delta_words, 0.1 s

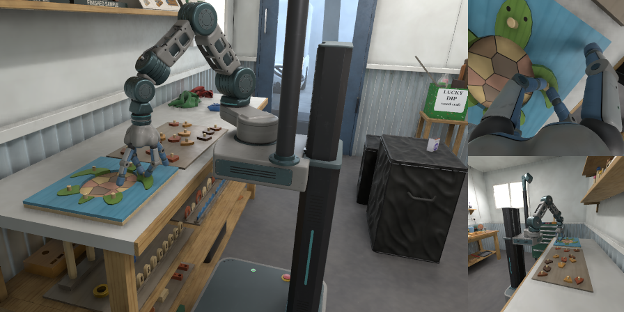R -272 459 1019, 0 100 -1, 84 0 -54, 6, tips 0 -12 156, 97 0 156, 0 13 156, -98 0 156. Base. Camera 1309, 1 36 93, 100 -3 0

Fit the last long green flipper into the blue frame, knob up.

R right 1 down 5 cw 1 close 6t500513493i500500499m500480488r500500500
